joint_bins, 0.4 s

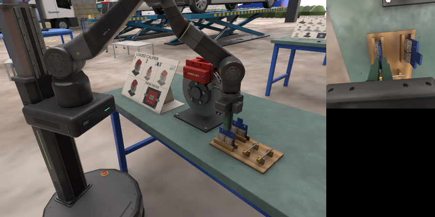R joints -18 65 62 3 51 42, 679 139 98, 2 5 -100, 44 89 6, 5. Torso joints 491. Camera 756 -570 515, -39 81 -44, 91 42 -4

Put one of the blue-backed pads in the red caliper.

127 115 132 129 135 120 0 128
